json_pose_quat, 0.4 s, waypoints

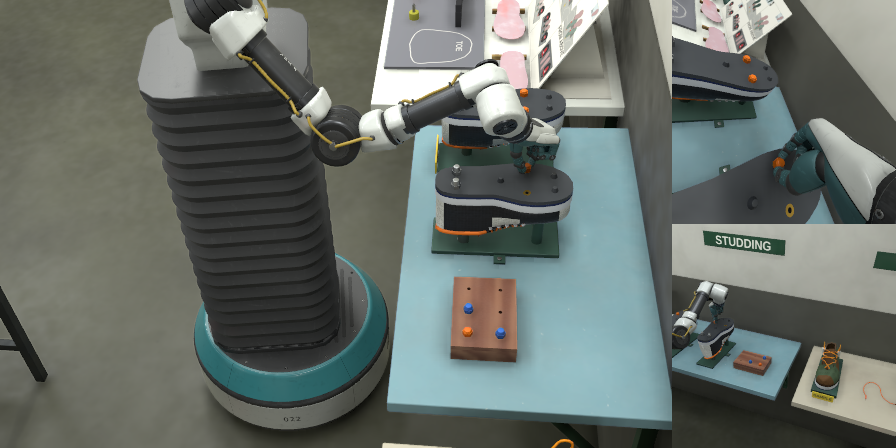R 572 -302 183, -1 0 -100, 80 60 -1, 3, tips 14 34 124, 16 60 126, 7 44 69, -10 40 61, -21 40 55. Base. Camera 264 -1600 1338, -4 71 -70, 100 -2 -8
{"arm": {"position": [0.572, -0.302, 0.183], "rotation": [0.003, -0.448, -0.894, 0.002], "gripper": 0.003, "thumb": [0.014, 0.034, 0.124], "index": [0.016, 0.060, 0.126], "middle": [0.007, 0.044, 0.069], "ring": [-0.010, 0.040, 0.061], "little": [-0.021, 0.040, 0.055]}, "base": [0.000, 0.000, 0.000]}

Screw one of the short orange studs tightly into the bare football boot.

{"arm": {"position": [0.573, -0.302, 0.182], "rotation": [0.001, -0.775, -0.631, 0.001], "gripper": 0.000, "thumb": [0.017, 0.049, 0.118], "index": [0.018, 0.042, 0.119], "middle": [0.007, 0.044, 0.065], "ring": [-0.010, 0.041, 0.058], "little": [-0.021, 0.040, 0.053]}}
